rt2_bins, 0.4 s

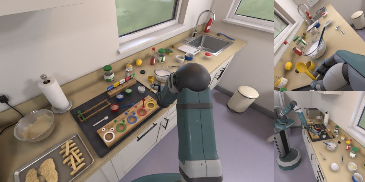R 714 40 121, 76 61 -25, 51 -78 -36, 4, tips 15 37 124, 24 56 125, 6 56 125. Base. Head -2 44. Camera 22 170 752, 71 -2 -70, -3 -100 0

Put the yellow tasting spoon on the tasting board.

0 93 122 114 135 72 124 255 128 128 128 128 128 128 128 128 128 128 128 128 128 128
